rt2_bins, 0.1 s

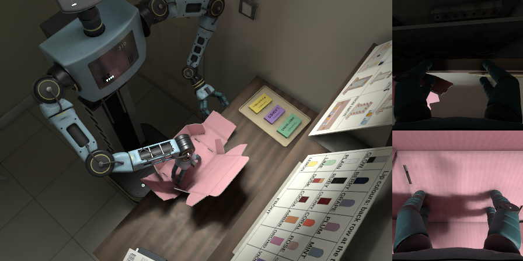R 435 -21 854, 0 0 -100, -1 100 0, 112, tips 19 -66 131, 19 66 131, -19 66 131, -19 -66 131. L 354 291 847, 83 -9 -56, 11 99 0, 90, tips 19 53 131, 19 -53 131, -19 -53 131, -19 53 131. Base. Camera 804 -363 2151, -31 34 -89, 76 65 -1

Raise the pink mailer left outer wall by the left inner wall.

0 128 128 128 128 128 128 25 128 128 128 128 128 128 128 128 128 128 128 128 135 125 136 125 144 123 49 128 128 128 128 128 128 128 128 128 128 128 128 128 128 128
